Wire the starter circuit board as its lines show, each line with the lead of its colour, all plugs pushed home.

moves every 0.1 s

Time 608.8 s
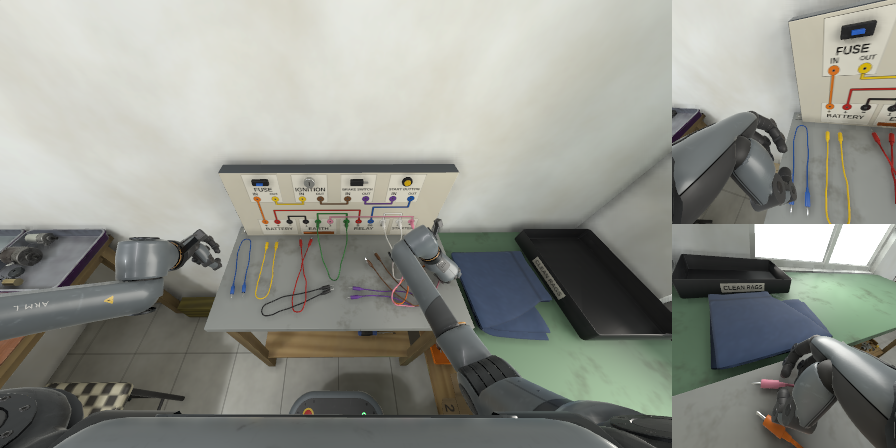C549 R592671349518591538572514432006t518530607i525562608m506544574r487540566e569619260 L418631335535593512557489419010t517472607i526435609m506456575r487460567e375535246 E500549

R502509500t499499501i500499501m500500501r500500501
R500505500t500499500i500499500
R500504500t500503499i500496499m500500498r500500499
Rt501508497i500493497m500500497r500500497
Rt501508497i500493497m500500497
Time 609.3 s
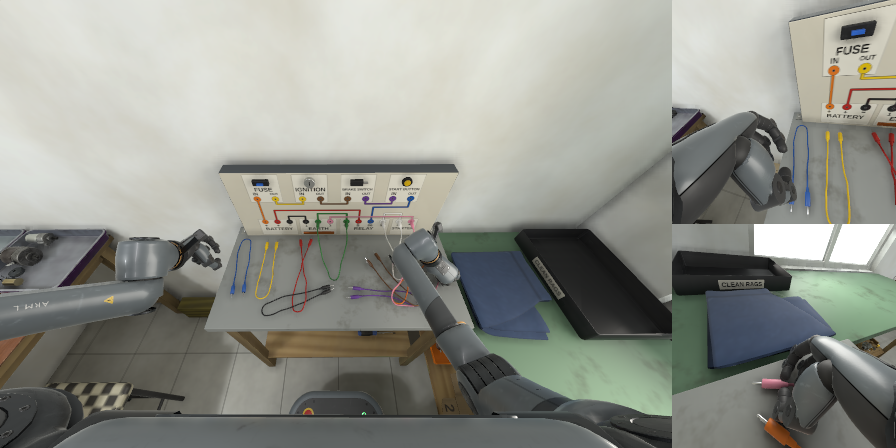C549 R593674349519591538572514432001t518533606i525557607m506544573r487540565e569619261 L418631335535593512557489419010t517472607i526435609m506456575r487460567e376535246 E500549

Rt499498502i500505503m500500502r500500502
Rt499495503i501507504
Rt499494504i501508505
Rt499494503i501507504
Rt499501502i500501503
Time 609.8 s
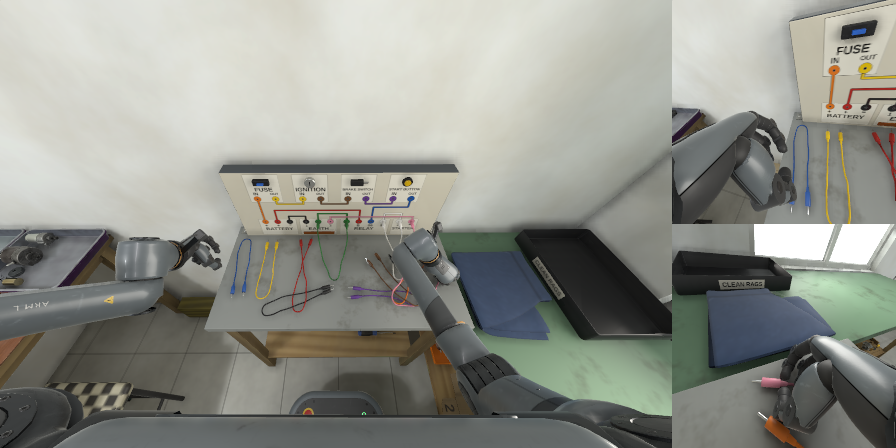C549 R592673350519591538572514432003t518532607i525560608m506544575r487540567e569619261 L419631335535593512557489419010t517472607i526435609m506456575r487460567e376535246 E500549

Rt500505501i500497501
R501505499t500505500i500496500
Rt500505500i500495500
Ri499495500
Rt499500499i500499499
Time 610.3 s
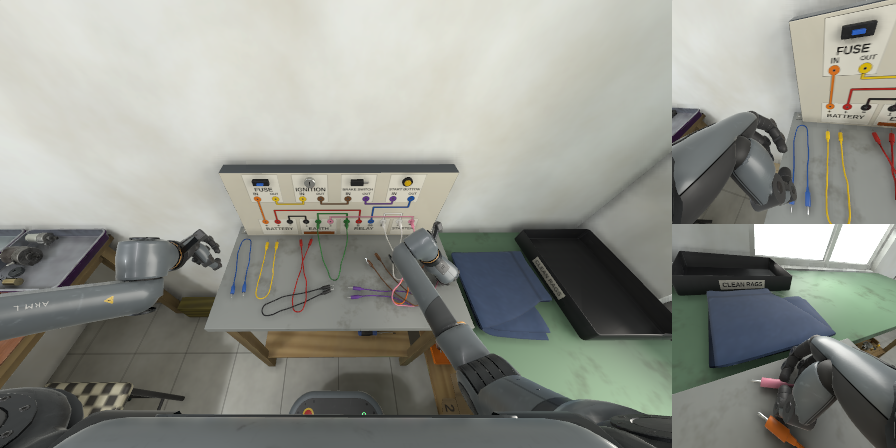C549 R592673350519591538572514432000t518536608i525555609m506544575r487540567e569619261 L419631335535593512557489419010t517472607i526435609m506456575r487460567e376535246 E500549

Rt500503498i500497497m500500498r500500498
Rt500506497i499494496m500500497r500500497
Rt500508497
Ri499493497m500500497r500500497
Rm500500497r500500497
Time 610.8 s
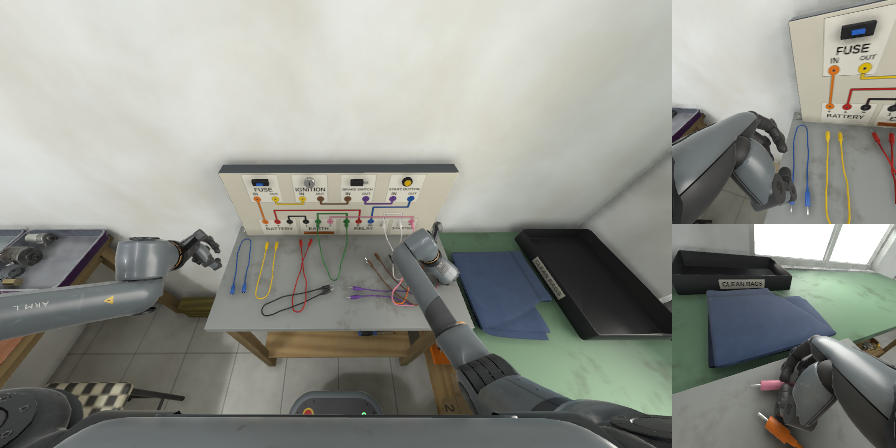C549 R592674350519591538572514432000t518537606i525554607m506544572r487540564e569619261 L418631335535593512557489419010t517472607i526435609m506456575r487460567e376535246 E500549

Rt501507498m500500497r500500497
Rm500500497r500500497
L501500500
Rm500500497r500500497
hold
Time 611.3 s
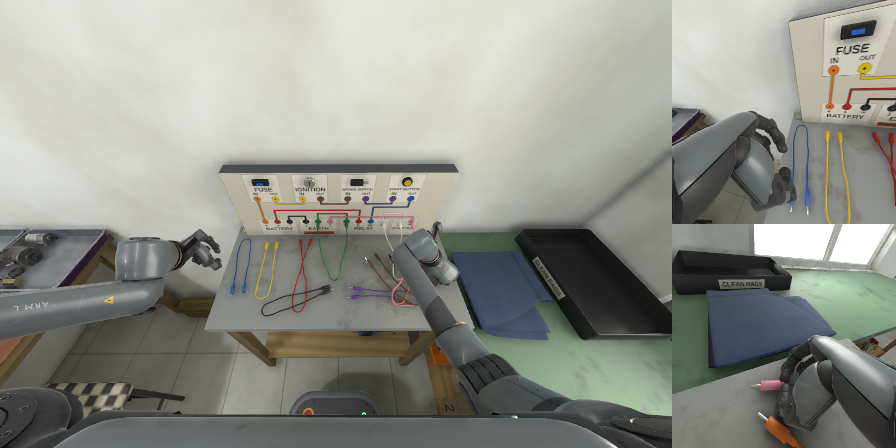C549 R592674350518591538572514432000t518537606i525553608m506544567r487540559e569619261 L419631335535593512557489419010t517472607i526435609m506456575r487460567e376535246 E500549

Rm500500497r500501498
hold
R500503498500500501500
R499500498501500502500i500493496m500501499r500501499
R499496497502499503500
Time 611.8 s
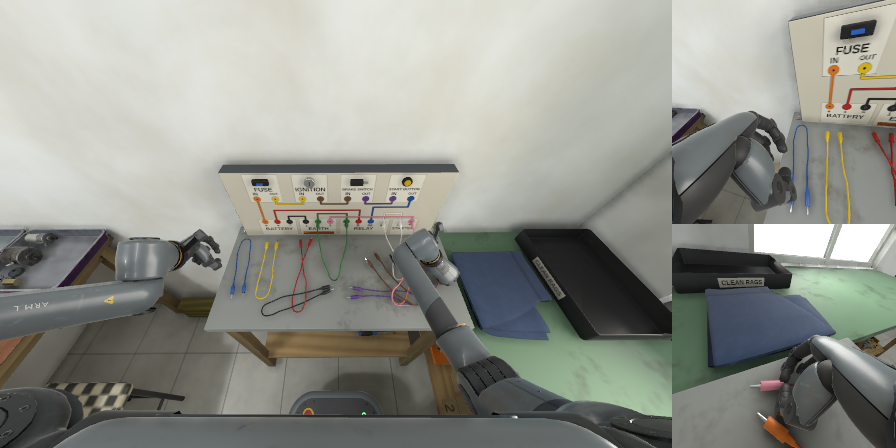C549 R592673349516591539571516432000t517538606i525553608m506545564r487542557e569619260 L419631335535593512557489419010t517472607i526435609m506456575r487460567e375535246 E500549

R497489497504498506500
R496482496506497510500t501505498i500495498r500501499
R494475493507495514500t501503499i500497499e507504477
R492468492509494517500e506504475
R490461491510493522500t501504499i500496498r500500501e501504476
